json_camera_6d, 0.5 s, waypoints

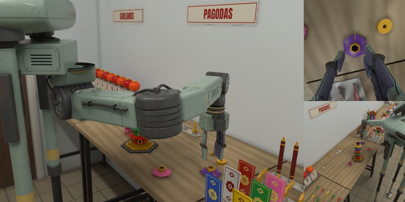R 203 179 963, -1 96 26, 95 -7 29, 41. Base. Camera 507, 1 -96 -27
{"arm": {"position": [0.203, 0.179, 0.963], "rotation": [-0.299, -0.256, 0.919, 0.954, -0.070, 0.291], "gripper": 0.041}, "base": [0.000, 0.000, 0.000]}

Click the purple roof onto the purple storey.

{"arm": {"position": [0.205, 0.219, 0.975], "rotation": [-0.290, -0.263, 0.920, 0.957, -0.074, 0.281], "gripper": 0.040}, "base": [0.000, 0.000, 0.000]}
